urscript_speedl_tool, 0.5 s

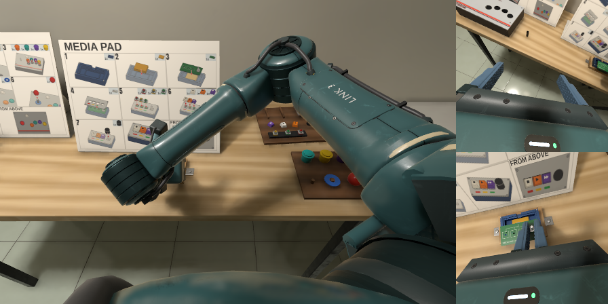R -144 399 352, 1 68 73, 100 -1 0, 11. L -517 249 74, -19 64 74, 97 1 25, 110. Base. Head -29 45. Camera 457, 0 71 71, 100 0 0

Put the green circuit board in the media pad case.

speedl(in_tool([0.017, 0.001, 0.023, 0.03, -0.07, 0.04]), a=5) # right
rq_move(255) # right
speedl(in_tool([0.000, 0.000, 0.000, 0.00, 0.00, 0.00]), a=5) # left
rq_move(0) # left
set_base([0.000, 0.000, 0.000])
set_head([0.00, 0.00])
